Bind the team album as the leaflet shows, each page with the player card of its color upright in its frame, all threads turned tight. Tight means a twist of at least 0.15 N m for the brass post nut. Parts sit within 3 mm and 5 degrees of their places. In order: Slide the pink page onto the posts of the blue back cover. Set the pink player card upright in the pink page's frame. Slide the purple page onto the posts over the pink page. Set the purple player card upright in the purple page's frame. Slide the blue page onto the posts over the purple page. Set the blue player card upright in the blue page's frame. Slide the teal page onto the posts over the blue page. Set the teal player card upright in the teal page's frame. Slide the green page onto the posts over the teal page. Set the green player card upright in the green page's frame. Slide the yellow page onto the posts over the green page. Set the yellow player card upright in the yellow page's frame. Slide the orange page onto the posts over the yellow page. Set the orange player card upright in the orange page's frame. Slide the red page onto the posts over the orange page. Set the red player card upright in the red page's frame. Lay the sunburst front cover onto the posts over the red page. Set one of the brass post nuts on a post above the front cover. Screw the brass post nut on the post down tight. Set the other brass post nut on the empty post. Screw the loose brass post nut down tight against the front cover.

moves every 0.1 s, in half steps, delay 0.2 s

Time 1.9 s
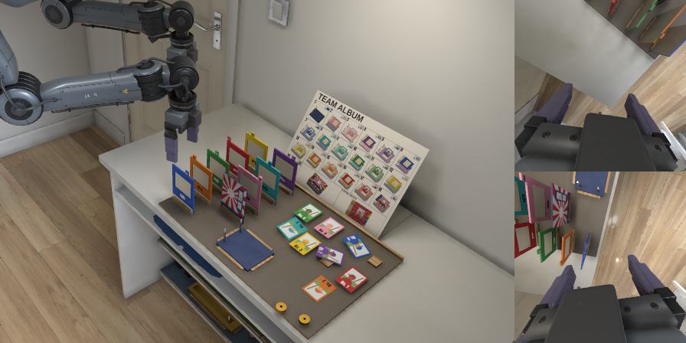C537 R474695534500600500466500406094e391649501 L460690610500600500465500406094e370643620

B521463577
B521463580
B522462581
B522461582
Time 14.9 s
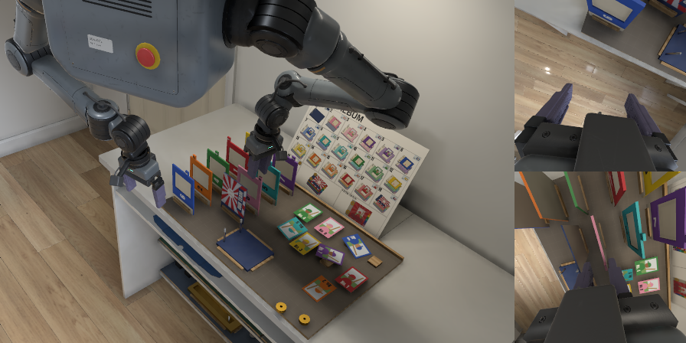C537 R523722549489599512575501566029e587630497 L451722516510598514583500444094e374647559

R489540511516500513500
R493526505510502509500
R497512503
hold
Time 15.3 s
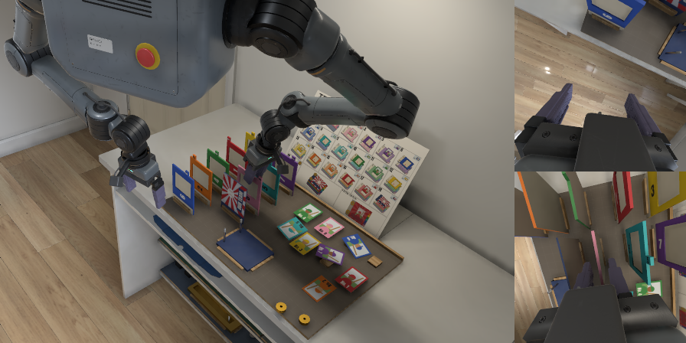C537 R520730553479595522573500569029e587633491 L451722516510598514583500444094e374647559

hold
hold
R499500498500500500470
hold
R499500498
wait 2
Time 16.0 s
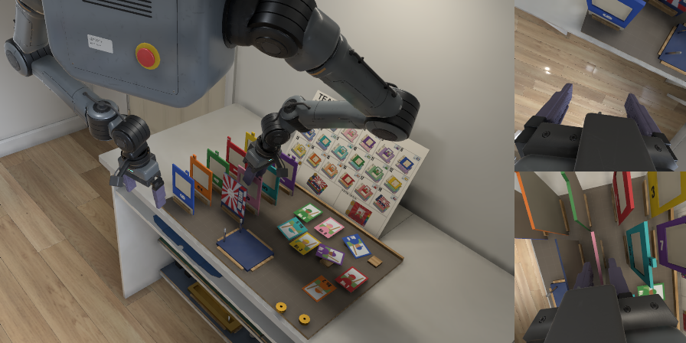C537 R520731552479595522573500569029e587633491 L451722516510598514583500444094e374647559

hold
hold
hold
hold
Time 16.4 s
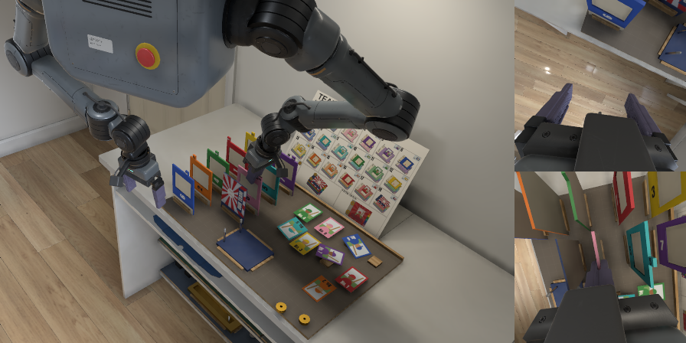C537 R520731552479595522573500569003e587633491 L451722516510598514583500444094e374647559

hold
R498484501
R498460501
R500426500
R501398497e526458507
R502382499e527452515
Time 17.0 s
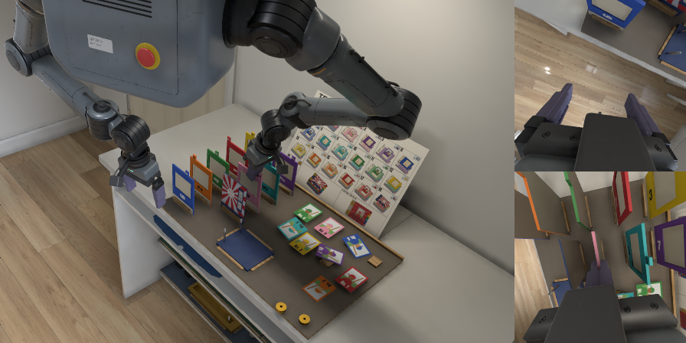C537 R520725552479595522573500569003e590630491 L451722516510598514583500444094e374647559

R501380502e524456518
R501388497500502504500e522456513
R505402490499508509500
R508438477499518520500
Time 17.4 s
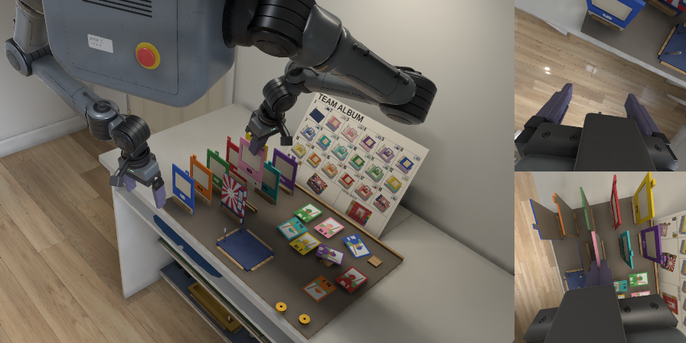C537 R520699552478595523573500568003e595620493 L451722516510598514583500444094e374647559

R509476464501526534500
R511504446501538547500
R514518437502546555500
R517524433502550559500
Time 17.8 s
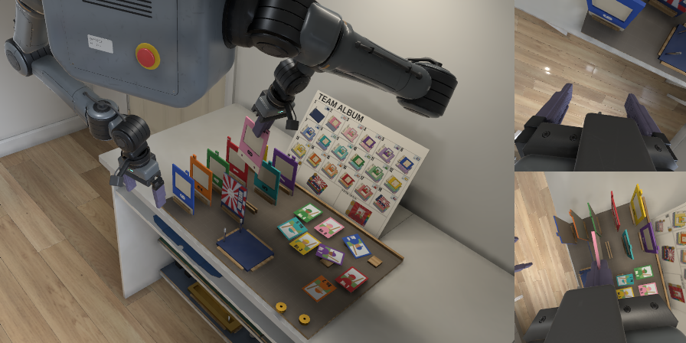C537 R521688546464589527581516556003e602611474 L451722516510598514583500444094e374647559

R519526433502550559500
R515528430504552559500
R513530428504552559500
R509532425504552559500
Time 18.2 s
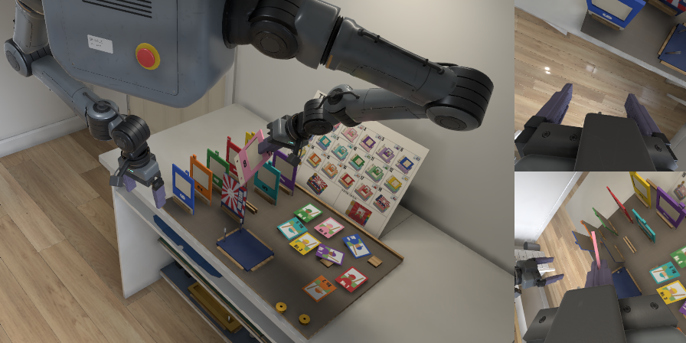C537 R524693531442568545581552525003e602600451 L451722516510598514583500444094e374647559

R505532425504552559500
R500532425502550559500
R497534426501550558500
R493534434501546551500
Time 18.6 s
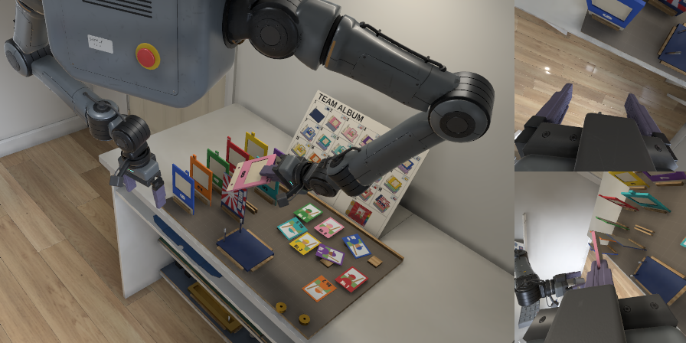C537 R526700515441540570554584498003e598607445 L451722516510598514583500444094e374647559

R491534443502538544500
R494546462502526532500e437582476
R495564476501516519500e437576488
R497578493501508508500
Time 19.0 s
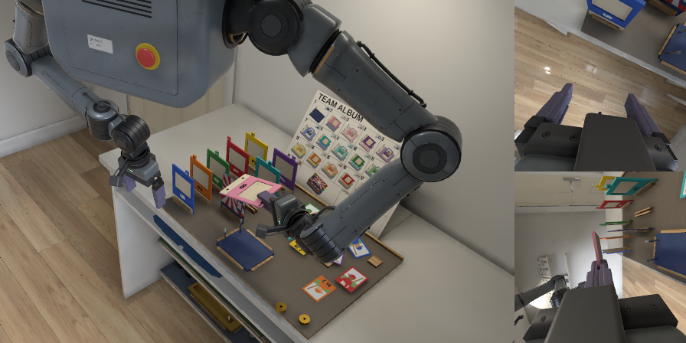C537 R525707501454519587518598488003e585625438 L451722516510598514583500444094e374647559

R497586499
R501586502
R500580500
R500560500
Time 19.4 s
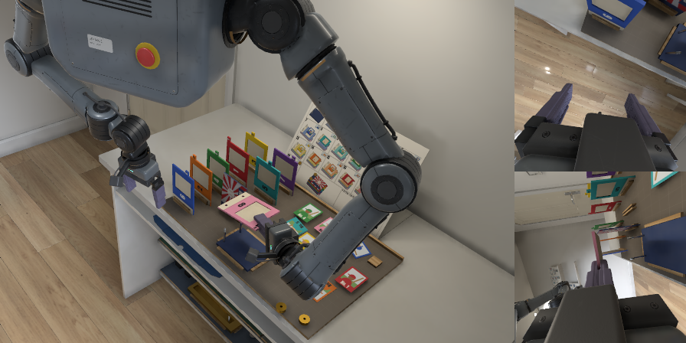C537 R524724499457515589511599488003e571640437 L451722516510598514583500444094e374647559

R500538500
R503518501
hold
hold
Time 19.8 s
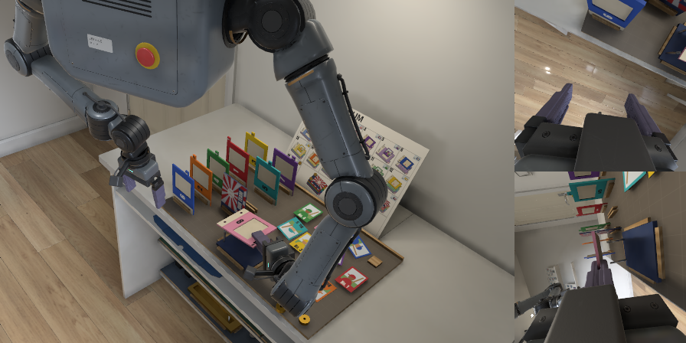C537 R524736499457516589512599488003e562647438 L451722516510598514583500444094e374647559

R500500500
R500502500
R500508500497502499500
R500514500
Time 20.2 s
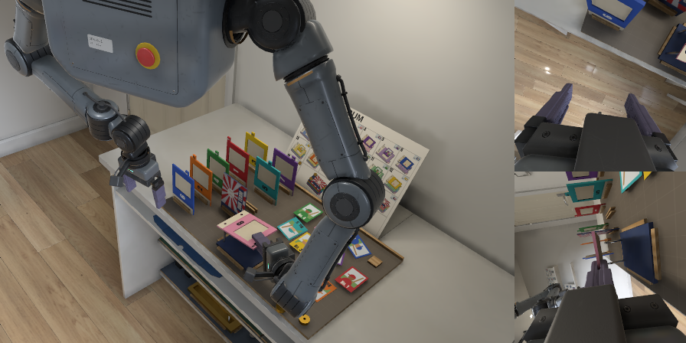C537 R524736500457516589512599488003e562647438 L451722516510598514583500444094e374647559

R500516500
R500516500
R500514500
R500510500
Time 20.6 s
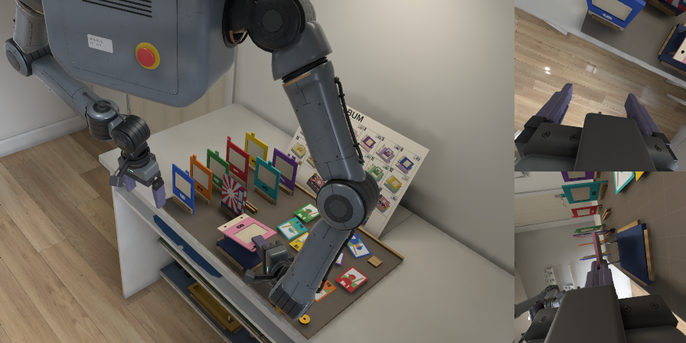C537 R524740500458517589512598486003e558649438 L451722516510598514583500444094e374647559

hold
R500502500
hold
hold
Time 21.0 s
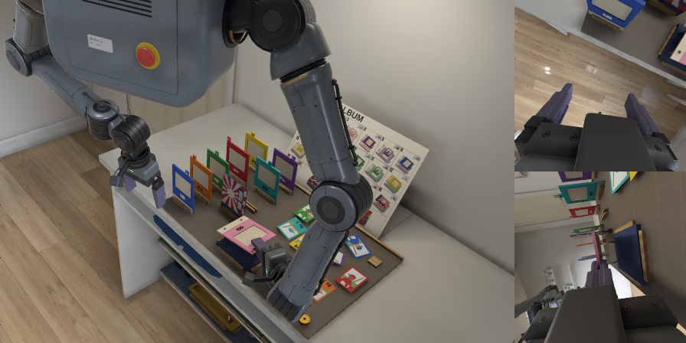C537 R524741500458517589512598486003e557650438 L451722516510598514583500444094e374647559

R501504502499500498500
R501512502497500497500
R499522503493500494500
R499530503490500491500
R499522503493500492500
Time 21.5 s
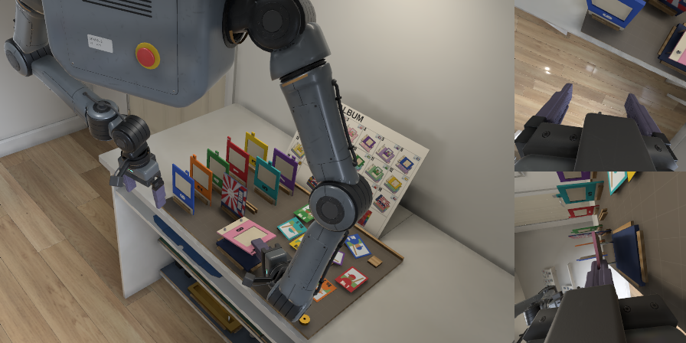C537 R524743500458519589513598485003e556651439 L451722516510598514583500444094e374647559

R499516503495500493540
R499508503497500497540
R501502502498500501540
R500500500500500500540
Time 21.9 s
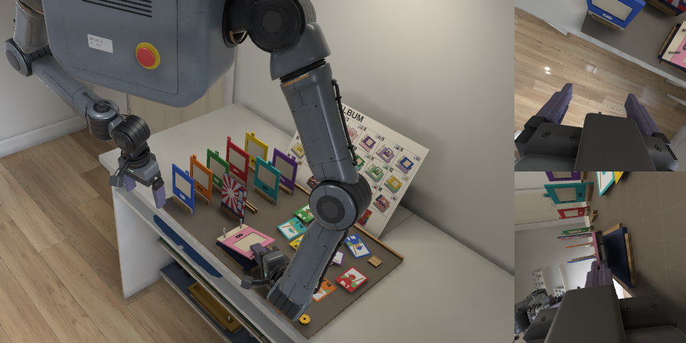C537 R524747500460526588519596480003e557651440 L451722516510598514583500444094e374647559

R500500500500500500537
hold
hold
hold
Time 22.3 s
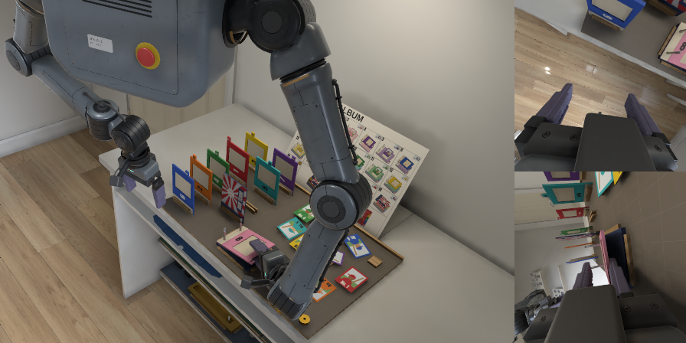C537 R524747500459526588519596480043e557651440 L451722516510598514583500444094e374647559

hold
hold
R505500490
R508500477
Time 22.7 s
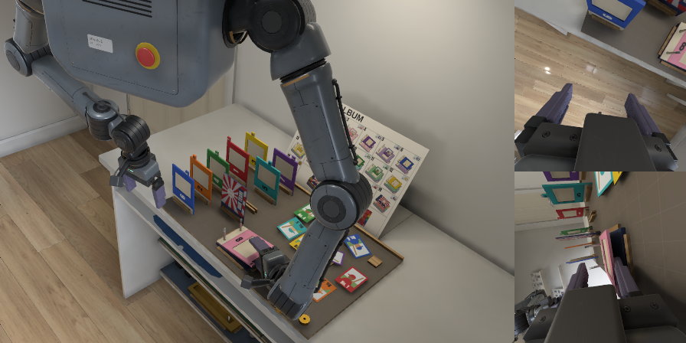C537 R524747500459526588519596480047e557651440 L451722516510598514583500444094e374647559

R515496466
R517488466e502494488
R515464477
R511442496499500498500
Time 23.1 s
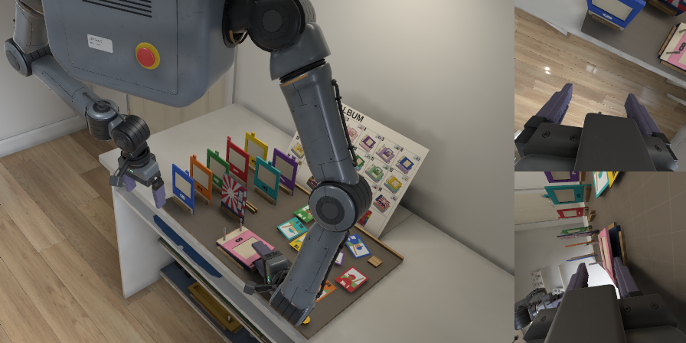C537 R527746494459526588519596480047e557650438 L451722516510598514583500444094e374647559

R520450512491498493500
R529474525480496488525
R548498546469494482500
R564516559458492476500
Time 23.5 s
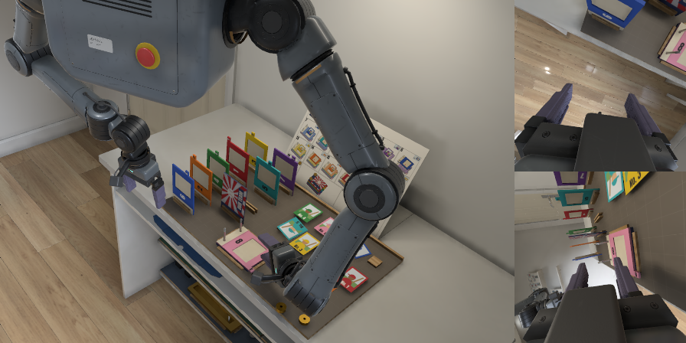C537 R531737496460535585524593473047e575637439 L451722516510598514583500444094e374647559

R577522569449490469500
R584524570444488466500
R588524571444488466500
R587522569444488466500
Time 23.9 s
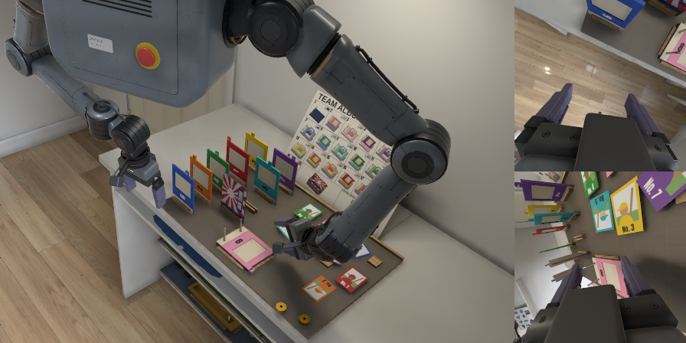C537 R547741510467571563545570445072e593622449 L451722516510598514583500444094e374647559

R587522569442490467500e520496578
R589520568444490466500e508516596
R582514562449490469500
R568510553457494474500
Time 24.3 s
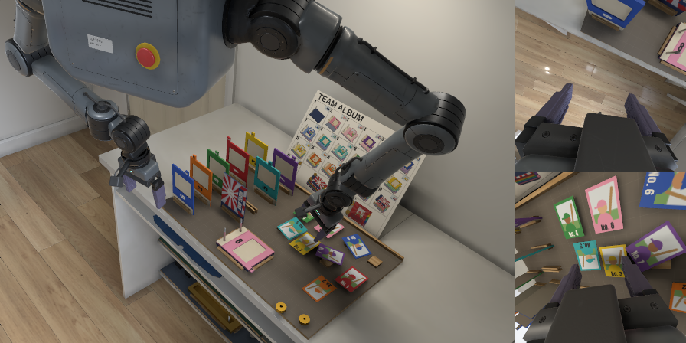C537 R567746525485596525564529428072e598619465 L451722516510598515583500444094e374647559

R546508536469496482500
R525506520481498490500
R510506509490500495500
hold
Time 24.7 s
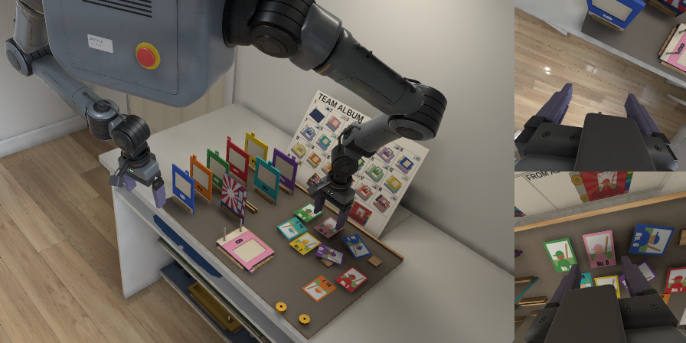C537 R578747533499600501569502428072e595625481 L451722516510598514583500444094e374647559

hold
R500500500
R500502500
R503512501
R504524505502500499500
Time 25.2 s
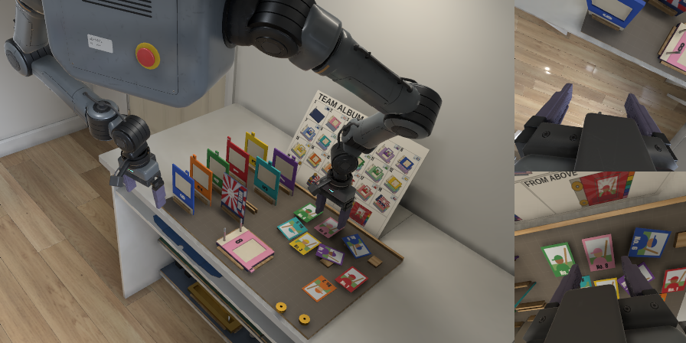C537 R578747534500600500569500427072e594625483 L451722516510598514583500444094e374647559

R504532505
R503534501
R501530502
R500522500
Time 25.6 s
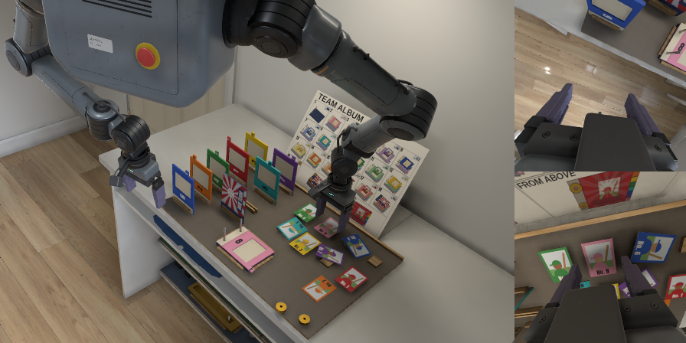C537 R579753534500600500569500427072e591629485 L451722516510598514583500444094e374647559

R500510500
hold
hold
R500500500500500500460
